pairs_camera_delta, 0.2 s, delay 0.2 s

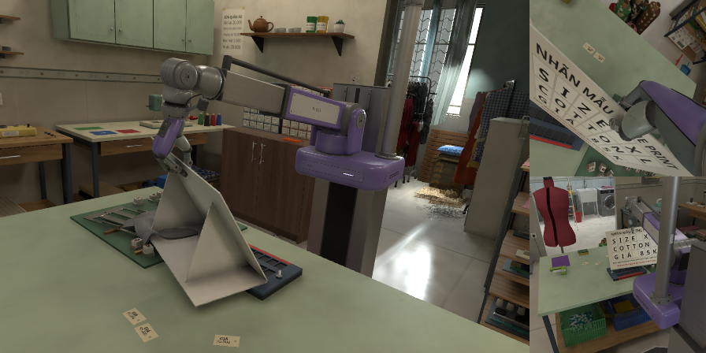R -198 -14 906, 33 72 61, -71 62 -34, 0, tips 16 40 122, 22 53 120, 4 52 123, -12 51 118, -27 54 107. Base. Camera 518, 8 -96 -27

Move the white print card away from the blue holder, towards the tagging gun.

position x=+25 y=-21 z=+12 rotation rx=-3.9 ry=-2.2 rz=+5.1 thumb thumb_x=+5 thumb_y=+34 thumb_z=-20 index index_x=-3 index_y=-19 index_z=-9 middle middle_x=+2 middle_y=-15 middle_z=-8 ring ring_x=+0 ring_y=-2 ring_z=-1 little little_x=+0 little_y=-1 little_z=+0 | base forward=+0 left=+0 turn_left=+0.0
